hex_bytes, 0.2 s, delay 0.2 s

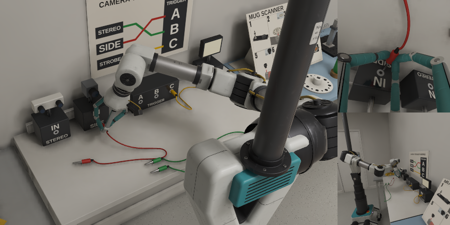R -160 947 1035, -33 93 18, -83 -19 -53, 6, tips 0 -14 198, 3 6 196, -4 6 196. Camera 995, 4 64 77, 100 -7 0

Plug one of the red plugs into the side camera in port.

7A17FA8307FB82B7EBBED800800800800800800800800800
